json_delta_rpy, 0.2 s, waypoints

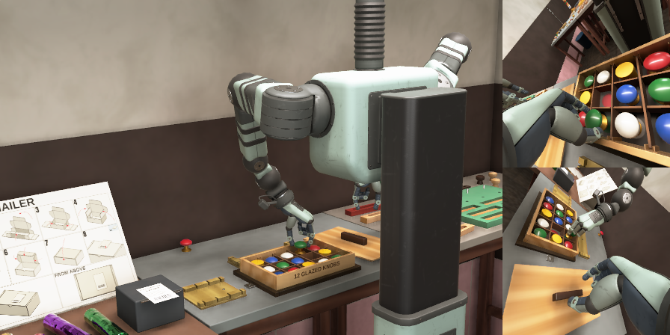R 325 -268 912, -1 0 -100, 62 79 0, 23, tips 13 14 105, 13 64 105, 6 37 62, -8 34 56. L 363 -55 838, 2 4 -100, 71 70 4, 18, tips 12 -18 105, 12 -61 105, 5 -36 57, -8 -35 51. Base. Camera -992 1035 1451, 80 -55 -22, -57 -82 -3

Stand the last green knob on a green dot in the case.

{"right": {"position": {"x": 0.0, "y": -0.1, "z": -0.3}, "thumb": {"thumb_x": 0.2, "thumb_y": 0.2, "thumb_z": 0.0}, "middle": {"middle_x": 0.0, "middle_y": 0.0, "middle_z": 0.1}, "ring": {"ring_x": 0.0, "ring_y": 0.0, "ring_z": -0.3}}, "left": {"position": {"x": 0.3, "y": -0.6, "z": -12.7}, "rotation": {"roll": 0.7, "pitch": -0.7, "yaw": 0.0}, "grip": 0.04, "thumb": {"thumb_x": 0.1, "thumb_y": -5.3, "thumb_z": -0.8}, "index": {"index_x": 0.6, "index_y": 5.4, "index_z": -0.8}, "middle": {"middle_x": 0.0, "middle_y": 0.0, "middle_z": -0.1}, "ring": {"ring_x": 0.0, "ring_y": -0.1, "ring_z": 0.0}}, "base": {"forward": -0.1, "left": 0.1, "turn_left": 0.0}}
